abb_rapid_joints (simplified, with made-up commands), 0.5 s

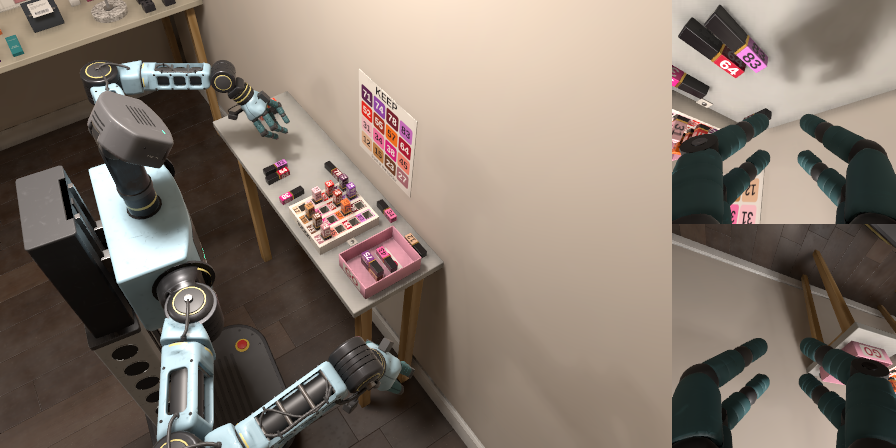R joints 88 114 -76 122 107 -74 -110, 373 -432 186, 41 22 -88, -48 88 0, 27, tips 19 -22 131, 19 21 131, -19 21 131, -19 -21 131. L joints 66 103 -71 121 100 -47 -103, 452 379 124, 52 -28 -80, 46 89 -1, 25, tips 19 21 131, 19 -21 131, -19 -21 131, -19 21 131. Torso joints 584. Base. Camera 123 -836 1228, 23 58 -78, 91 -42 -4
T_ROB_R: MoveAbsJ [88.4,114.3,-75.7,122.0,107.0,-74.3,-110.4], v10, fine, tool0;
T_ROB_R: g_MoveTo 26.8;
T_ROB_R: Set_thumb [18.6,-21.5,131.1];
T_ROB_R: Set_index [18.6,21.5,131.4];
T_ROB_R: Set_middle [-18.6,21.5,131.4];
T_ROB_R: Set_ring [-18.6,-21.5,131.4];
T_ROB_L: MoveAbsJ [65.6,103.3,-70.8,120.8,100.2,-47.5,-102.6], v10, fine, tool0;
T_ROB_L: g_MoveTo 25.4;
T_ROB_L: Set_thumb [18.6,20.9,131.1];
T_ROB_L: Set_index [18.6,-20.7,131.4];
T_ROB_L: Set_middle [-18.6,-20.5,130.8];
T_ROB_L: Set_ring [-18.6,20.7,130.9];
Set_torso [584.5];
Set_base [0.0,0.0,0.0];

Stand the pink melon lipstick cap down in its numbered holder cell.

T_ROB_R: MoveAbsJ [88.4,114.2,-75.6,122.0,107.0,-74.3,-110.3], v10, fine, tool0;
T_ROB_R: g_MoveTo 26.9;
T_ROB_R: Set_thumb [18.6,-21.5,130.7];
T_ROB_R: Set_index [18.6,21.4,131.5];
T_ROB_R: Set_middle [-18.6,21.4,131.5];
T_ROB_R: Set_ring [-18.6,-21.4,131.5];
T_ROB_L: MoveAbsJ [60.3,105.0,-71.4,104.7,91.0,-42.4,-84.2], v300, fine, tool0;
T_ROB_L: g_MoveTo 25.7;
T_ROB_L: Set_index [18.6,-21.3,131.3];
T_ROB_L: Set_ring [-18.6,20.5,130.8];
